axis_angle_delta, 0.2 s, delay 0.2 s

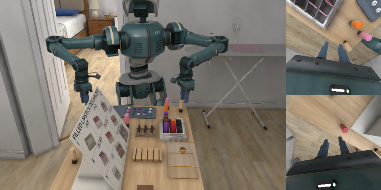R 319 -419 133, 0 0 -100, 92 39 0, 33. L 447 104 128, -1 0 -100, -100 -4 1, 33. Base. Camera 1500 -453 736, -86 26 -44, 30 96 -1

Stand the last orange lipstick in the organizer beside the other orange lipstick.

right position: 0.3 0.2 0.0; rotation: -0.11 -0.14 0.98 4.1; gripper: 4.2
left position: -0.6 -0.6 0.0; rotation: -0.01 -0.01 1.00 1.5; gripper: 4.2
